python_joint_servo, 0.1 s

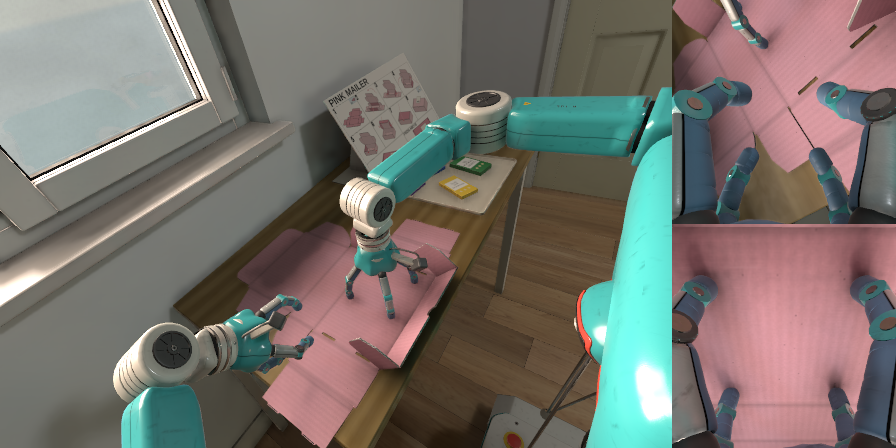R joints 95 24 -77 82 90 -86 33, 471 1 754, 0 0 -100, 71 70 0, 119, tips 0 -66 124, 66 0 123, 0 66 123, -67 0 123. L joints 56 54 -29 90 107 -81 37, 524 198 827, -1 -73 -69, -100 1 -1, 66, tips 0 40 123, 39 0 123, 0 -39 123, -39 0 123. Torso joints 261. Base. Camera 205 341 1273, 57 -55 -61, -78 -59 -20
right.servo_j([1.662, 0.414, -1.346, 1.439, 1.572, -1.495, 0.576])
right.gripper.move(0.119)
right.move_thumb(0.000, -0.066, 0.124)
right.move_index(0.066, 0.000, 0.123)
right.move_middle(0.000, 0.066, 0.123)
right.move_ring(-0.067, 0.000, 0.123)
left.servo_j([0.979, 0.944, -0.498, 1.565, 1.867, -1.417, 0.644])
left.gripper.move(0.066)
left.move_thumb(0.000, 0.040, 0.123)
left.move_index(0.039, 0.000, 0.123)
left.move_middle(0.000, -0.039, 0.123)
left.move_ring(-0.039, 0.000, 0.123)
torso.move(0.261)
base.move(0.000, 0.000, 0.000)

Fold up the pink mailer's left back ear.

right.servo_j([1.643, 0.403, -1.369, 1.437, 1.547, -1.475, 0.585])
right.gripper.move(0.104)
right.move_thumb(0.000, -0.062, 0.125)
right.move_index(0.065, 0.000, 0.125)
right.move_ring(-0.064, 0.000, 0.124)
left.servo_j([1.094, 0.867, -0.573, 1.323, 1.793, -1.479, 0.539])
torso.move(0.260)
